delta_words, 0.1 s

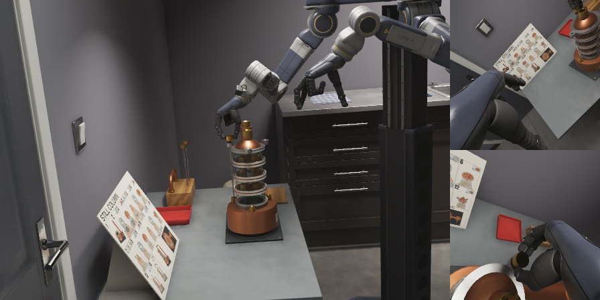R -17 417 1862, 0 100 0, -90 0 43, 26, tips 14 27 124, 24 67 125, 7 67 125, -10 43 56, -22 42 51. L 239 261 1466, 0 100 0, 96 0 -28, 96, tips 15 12 123, 24 -106 124, 6 -106 125, -10 -41 66, -21 -39 60. Base. Camera 753, -2 24 97, 100 8 0

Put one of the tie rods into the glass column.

R down 1 tipaway 0 open 5t500497500i500503500m500503500r500500501l500500500 L left 1 down 1 near 1 tipaway 0t500500499i500500500m500500500r500500499l500500500 B500500500
